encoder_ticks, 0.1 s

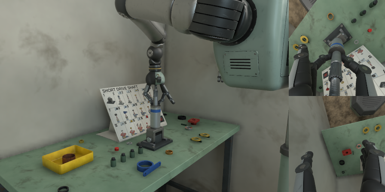R joints -16 120 3 101 -69 25 21, 433 -538 307, 0 0 -100, 0 100 0, 126, tips 0 -75 145, 23 74 147, 0 74 147, -23 74 147. L joints 107 5 -114 86 -67 18 45, 533 -21 219, 0 -3 -100, 60 80 -2, 17, tips 0 17 143, 23 -84 143, 0 -18 145, -23 -87 141. Torso joints 751. Base. Camera -249 747 423, 74 -66 -16, -66 -75 0
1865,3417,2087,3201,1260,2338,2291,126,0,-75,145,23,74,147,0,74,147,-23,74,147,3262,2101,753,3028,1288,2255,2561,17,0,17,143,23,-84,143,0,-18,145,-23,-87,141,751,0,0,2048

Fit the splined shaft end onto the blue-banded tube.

1860,3419,2090,3197,1261,2341,2290,126,0,-75,145,23,74,147,0,74,147,-23,74,147,3255,2097,748,3023,1291,2255,2559,3,0,-11,127,23,-88,141,0,26,116,-23,-90,140,750,0,0,2048
